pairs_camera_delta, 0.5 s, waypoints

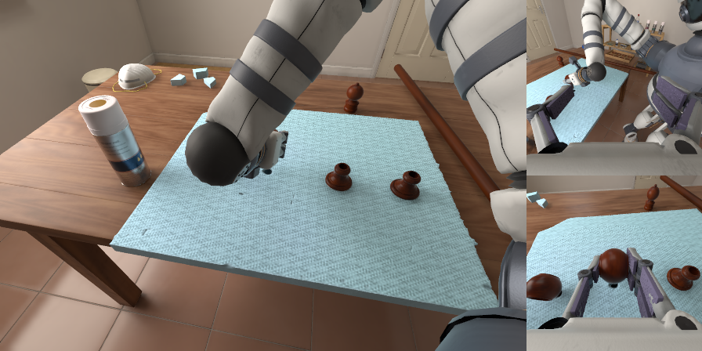R 12 -69 480, 26 -20 95, 95 22 -21, 38. L -204 -9 132, 94 0 34, 27 62 -73, 120. Camera 403, 0 -70 -71

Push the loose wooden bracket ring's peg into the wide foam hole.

R: position x=-2 y=+10 z=+6 rotation rx=-0.5 ry=+0.2 rz=-0.5 grip=-9 | L: position x=+0 y=+0 z=+0
